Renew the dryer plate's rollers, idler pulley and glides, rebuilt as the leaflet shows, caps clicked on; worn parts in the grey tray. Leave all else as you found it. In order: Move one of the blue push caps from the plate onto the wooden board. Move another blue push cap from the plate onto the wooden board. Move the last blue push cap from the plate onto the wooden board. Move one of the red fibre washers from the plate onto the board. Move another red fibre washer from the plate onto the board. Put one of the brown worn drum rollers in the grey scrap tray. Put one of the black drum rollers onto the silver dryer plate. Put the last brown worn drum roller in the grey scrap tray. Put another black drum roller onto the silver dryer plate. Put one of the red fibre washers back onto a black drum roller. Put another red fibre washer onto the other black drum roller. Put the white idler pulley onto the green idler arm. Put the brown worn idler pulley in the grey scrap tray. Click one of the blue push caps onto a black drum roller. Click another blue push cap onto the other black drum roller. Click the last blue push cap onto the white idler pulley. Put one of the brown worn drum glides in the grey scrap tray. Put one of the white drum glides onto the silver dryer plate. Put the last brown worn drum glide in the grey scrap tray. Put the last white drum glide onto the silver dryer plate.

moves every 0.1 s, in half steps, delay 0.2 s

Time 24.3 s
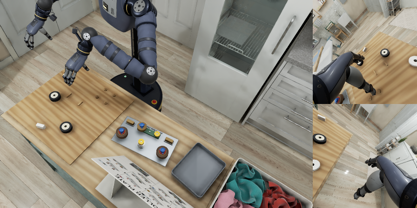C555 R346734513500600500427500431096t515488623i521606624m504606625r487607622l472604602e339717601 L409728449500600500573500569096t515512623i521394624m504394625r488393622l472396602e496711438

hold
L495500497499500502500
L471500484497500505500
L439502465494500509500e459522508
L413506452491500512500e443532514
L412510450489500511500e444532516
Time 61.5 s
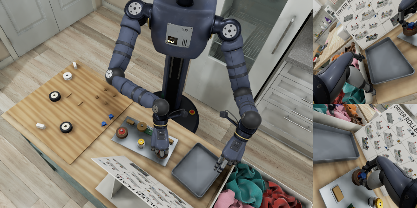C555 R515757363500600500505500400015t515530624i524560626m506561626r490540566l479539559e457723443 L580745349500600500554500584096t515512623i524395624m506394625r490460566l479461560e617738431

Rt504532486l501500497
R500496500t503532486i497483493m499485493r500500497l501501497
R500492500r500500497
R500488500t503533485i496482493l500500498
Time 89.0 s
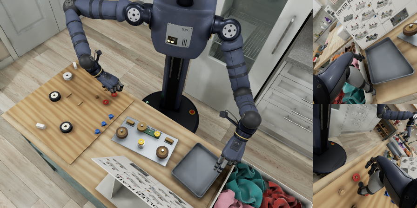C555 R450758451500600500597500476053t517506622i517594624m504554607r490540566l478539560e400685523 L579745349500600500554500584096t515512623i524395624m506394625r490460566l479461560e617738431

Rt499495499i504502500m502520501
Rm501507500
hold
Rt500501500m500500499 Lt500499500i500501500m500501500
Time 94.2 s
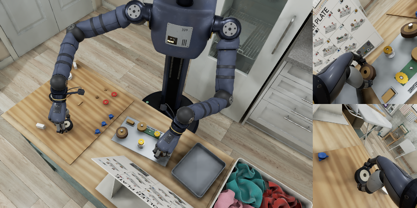C555 R401758396500600500490500401049t515513624i524577625m506578625r491540561l479540555e403705499 L515753363500600500568500573049t515488625i524425625m506423625r490460563l479461557e591737424

R603476472r500501497l500501498 L553476463m500510498r500500497l500500498
R603480472 L576492448
R603480472500498500500e519518451 L589506439r500499497l500499498
R603482472r500501499l500501499e523516446 L591514439
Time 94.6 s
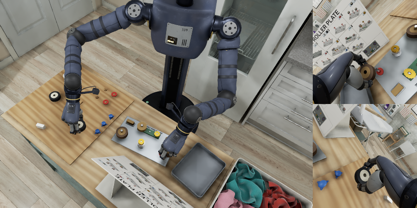C555 R422752390500600500490500401049t515513624i524577625m506578625r490540557l479540552e406709492 L525748356500600500568500573049t515489624i524426625m506424625r490460560l479460554e596734421

R601484471e528518441 L588522441t500481498m500509498r500499498l500499498
R603488472e533520436 L586526442
R603492470r500502499l500501499 L583528444r499499498l500499498
R603494470 L578530448
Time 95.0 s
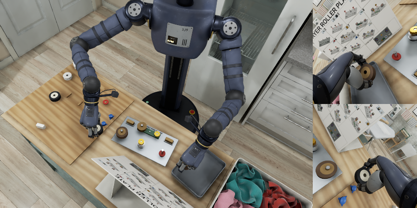C555 R444749383500600500490500400049t515513624i524577625m506578625r490541557l478541551e411713480 L544753343500600500568500573049t515489624i524426625m506424625r490459558l479459552e605731420

R603496472 L560532462
R605500472 L535530478t501481498r500498499
R603500472501498498500 L515520490
R603500472 L505510497
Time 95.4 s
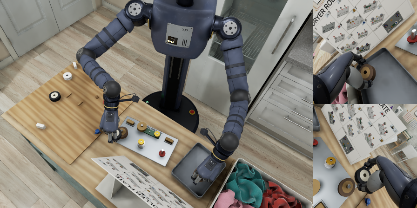C555 R466748377500600500491500400049t515513624i524577625m506578625r490543556l478542551e422717465 L557759334500600500568500573049t514489624i524426625m506424625r490458556l478458551e608729419

R602500473e564504440
R605498472
R603498472
R603498472
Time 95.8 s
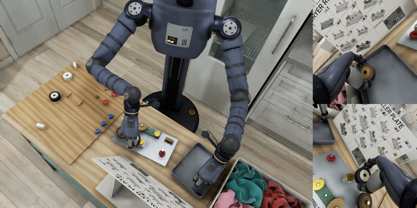C555 R488748370500600501491501400049t515513624i524577625m506578625r490543556l478542551e436719452 L557760334500600500568500573049t514489624i524426625m506424625r490457556l478458551e608729420

R602500473
R596502474
R571510482498498501500
R542518489
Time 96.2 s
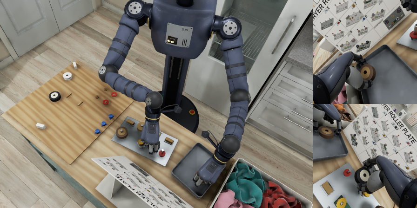C555 R510748364500600501491501400049t515513624i524577625m506578625r490543556l478542551e453719442 L557761334500600500568500573049t514489624i524426625m506424625r490457556l478458551e608729420

R518516496e512500495
R504510499
hold
hold
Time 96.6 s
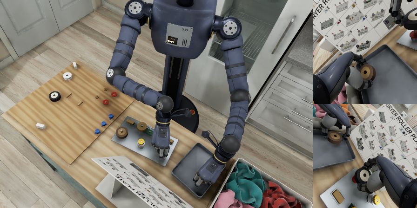C555 R515751363500600500492500400049t515513624i524577625m506578625r490543556l478542551e458719440 L557761334500600500568500573049t514489624i524426625m506424625r490457556l478458551e608730420

hold
R499506504 L500510500
R498512506 L500520500
R499516504 L499526502
R500514500 L499526502
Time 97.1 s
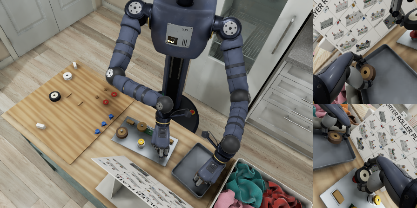C555 R515753363500600500492500400049t515513624i524577625m506578625r490543556l478542551e458720441 L557763334500600500568500573049t514489624i524426625m506424625r490457556l478458551e608730420

R500518500 L499524502t502481498
R499524502 L500520500
R499530502 L500516500
R500530500 L500510500
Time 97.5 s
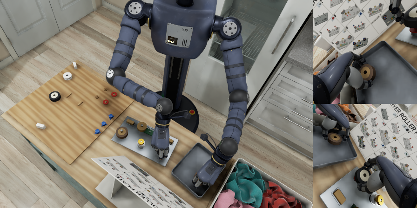C555 R515757363500600500492500400049t515513624i524577625m506578625r490543556l478542551e458722442 L557768334500600500568500573049t515489624i524426625m506424625r490457556l478458551e608732421

R500524500
R500516500
R500508500
hold
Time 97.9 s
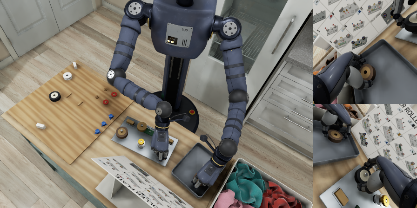C555 R515762363500600500492500400049t515513624i524577625m506578625r490543556l478542551e458724443 L557769334500600500568500573049t515489624i524426625m506424625r490457556l478458551e608732421

hold
R500502500t500510499i499495499m500496499 L500502500t500490499i500505499m500505499
Rt500499500i500499500m500499500 Lt501500500i500501500m500501500
Rt500499500i500502500m500502500 Lt500502500i500498500m500498500
Rt500498500i500503500m500503500 Lt500502500i500497500m500497500
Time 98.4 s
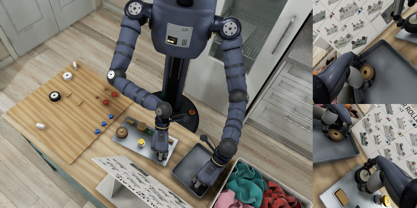C555 R515763363500600500492500400050t515513624i523577625m506578625r490543556l478542551e458724443 L557769334500600500568500573049t515489624i524426625m506424625r490457556l478458551e607732421

Rt500497500i500504500m500504500 Lt500503500i500496500m500496500
Rt500493500i500509500m500508500r500499502l500499501 Lt500507500i500489500m500491500r500501502l500501501
Rt500492500i500510500m500509500r500497503l501497503 Lt500508500i500487500m500489500r500504504l501503503
Rt500495500i500508500r500498506l500499504 Lt500504500m500491500r500501505l501502505
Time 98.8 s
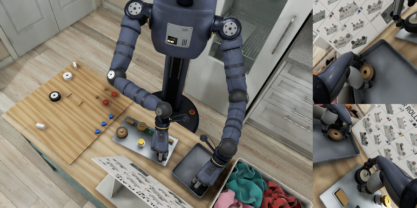C555 R515763363500600500492500400056t515510624i524580625m506582625r490543556l478542551e458724443 L557769334500600500568500573056t515492624i524422625m506420625r490457556l478458551e607732421

Rr500499504l500499503 Lr500501503
Rr500500503l501499506 Lt500499500r500499505l500500502
R499486502r499501504 L499488502t500499500l500499503
R498464501 L499466502t500499500
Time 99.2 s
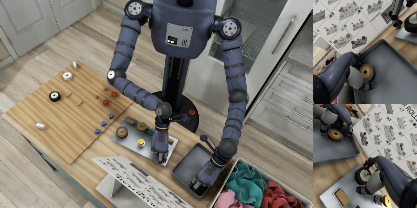C555 R515763363500600500492500400071t515503624i524590625m506590625r490541561l478540555e458724443 L557769334500600500568500573073t515498624i524410625m506410625r490459561l479461555e607732421

R486444507500502500500r500500502 L493446504r500500502l500500503
R468434518r500500502 L480438513
R444444533500504500500r500499501e443482512 L456442526500502500500r500501501
R422466543500508500500 L431454540r500501501
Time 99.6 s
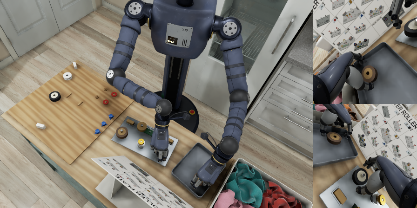C555 R513754364500600500491500400071t515503624i524590625m506590625r490541565l479539559e455721443 L556762335500600500568500573072t515497624i524410625m506410625r490459565l478460559e608730420

R409486548502508501500 L414464550
R406496551502508499500 L409470552502504501500
R408500552502508499500 L412474551
R409500552502508501500 L411480553500502500500
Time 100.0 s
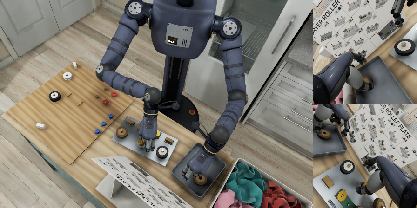C555 R497748373500600500487500401071t515503624i524590625m506590625r490540566l479539559e439721451 L541752343500600500569500572072t515497624i524410625m506410625r490460566l478461559e602731419

R408500552499508502500e427492565 L409486554500502500500
R408500552500508500500e430486570 L407492554500504500500
R408500552502508501500e435484574 L408494552e455496496
R408500552502508501500e440482577 L408496552500502500500e471480484
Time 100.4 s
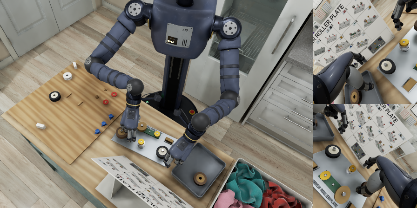C555 R477748385500600499481499402071t515503624i524590625m506590625r490540566l479539559e424720466 L522748355500600500571500571072t515497624i524410625m506410625r490460566l478461559e592733420

R408502552500508500500e441478582 L409498552500502500500e472478482
R410502551500508500500e446470585 L411500553e454488494
R408504550502508501500 L411500555500504500500
R408506552502508501500 L408500556
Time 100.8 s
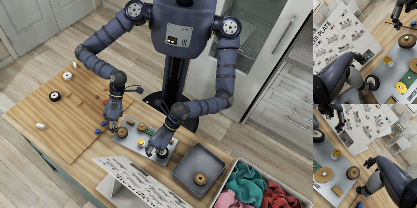C555 R457748396500600500475499403071t515503624i524590625m506590625r490540566l479539559e411715484 L503748366500600500572500570072t515497624i524410625m506410625r490460566l478461559e584730417

R408508552500508500500 L409500554
R408508552500508500500 L409500554499502502500e437484504
R408508552500508500500m501501500 L409504552499504502500e449466490
R410508551500508500500 L414510550e455456484
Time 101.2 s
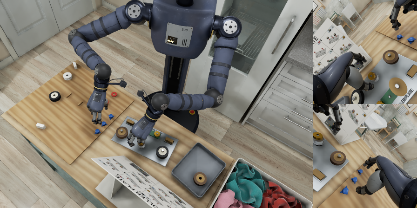C555 R438749407500600500469500405071t515503624i524590625m506590625r490540566l479539559e403705502 L483748378500600500573500568072t515497624i524410625m506410625r490460566l478461559e570728419

R410508551500508500500 L433522540500502500500e467460485
R409510552500508500500 L460536525e484476490
R408510552500508500500 L485534509e500488494
R410508551500508500500 L498520501e506492493
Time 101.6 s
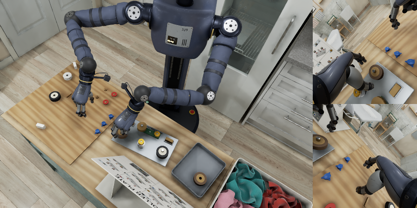C555 R418751418500600500464500407072t515503624i524590625m507591625r490540566l479539559e399690519 L467751387501600500574500567072t515497624i524410625m506410625r490460566l478461559e563720416

R410508551500508500500 Le506492493
R408510552500508500500 L502502501
R408510552502510501500
R408508550502510501500
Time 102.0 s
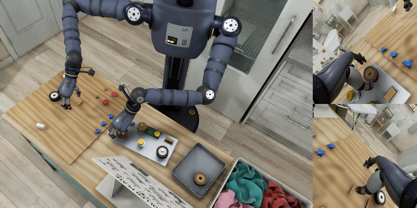C555 R398753429500600500458500409072t515503624i524590625m507591625r490540566l479539559e400675528 L466755388500600500574500567072t515497624i524410625m506410625r490460566l478461559e563719415

R410510551500508500500
R412512549500508500500
R427520541500506500500
R453528527
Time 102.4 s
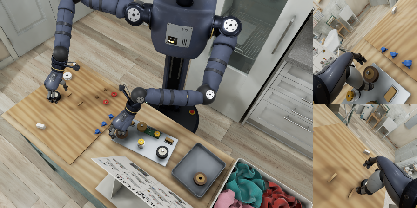C555 R379756440500600500453500412072t515503624i524590625m507591625r490540566l479539559e402667530 L466755388500600500574500567072t515497624i524410625m506410625r490460566l478461559e563719415

R477528515499502502500
R493516504
R500506500
hold
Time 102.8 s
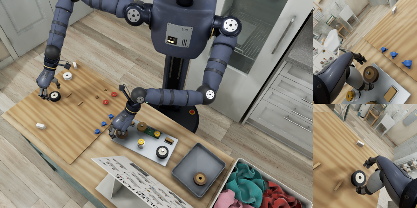C555 R370761445500600500450500413072t515503624i524590625m507591625r490540566l479539559e402668530 L466755388500600500574500567072t515497624i524410625m506410625r490460566l478461559e563719415

L500500500
hold
hold
R500514500t500505500i500495500m500495500 L502514501t500495500i500505500m500505500e505496497
R501530498 L501528502e508492494
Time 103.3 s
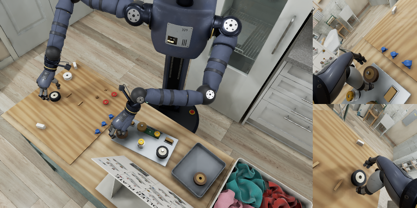C555 R370761445500600500450500413072t515503624i524590625m507591625r490540566l479539559e402668530 L466755388500600500574500567072t515497624i524410625m506410625r490460566l478461559e563719415

R501534498t500505500i500495500m500495500 L500530500t500495500i500505500m500505500e506492493
R500526500t500505500i500495500m500495500 L500524500t500495500i500505500m500505500e503494495
R499516502t500505500i500495500m500495500 L500516500t500495500i500505500m500505500e503494495
R502508501t500505500i500495500m500495500 L502508501i500505500m500505500e503492495
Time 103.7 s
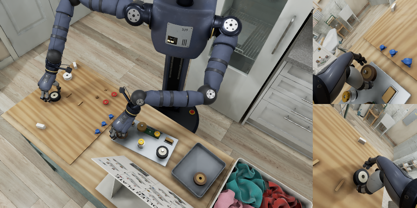C555 R370767445500600500450500413061t515509624i524584625m507585625r490540566l479539559e401673529 L466761388500600500574500567060t515492624i524416625m506416625r490460566l478461559e564717414

Rt500504500i500495500m500495500 L502504501t500501500i500505500m500505500e503494497
R500500500t500504500i500495500m500495500 Lt500501500i500505500m500505500
Rt500499500i500501500m500495500 Li500505500m500505500
Ri500501500m500498500 L500498500i500505500m500505500
